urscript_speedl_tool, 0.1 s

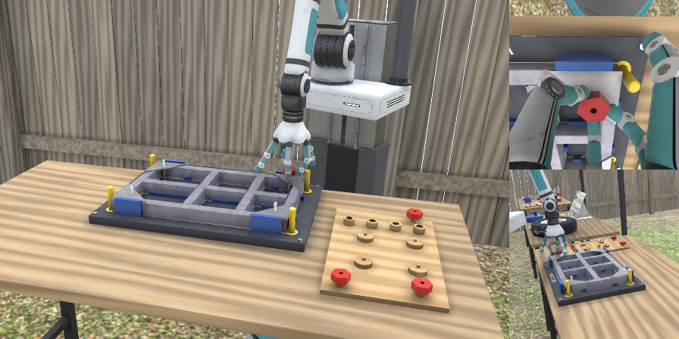R 115 523 1389, 0 100 0, 39 0 -92, 32, tips 0 -23 146, 88 -28 145, 14 19 146, -15 21 146, -94 -31 144. Base. Camera 597, 1 35 94, 100 -2 0

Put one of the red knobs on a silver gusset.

speedl(in_tool([0.003, 0.003, 0.002, 0.01, -0.01, 1.97]), a=5)
rq_move(227)
set_thumb([0.000, 0.000, 0.000])
set_index([0.000, 0.000, 0.000])
set_middle([0.000, 0.000, 0.000])
set_ring([0.000, 0.000, 0.000])
set_little([0.000, 0.000, 0.000])
set_base([0.000, 0.000, 0.00])
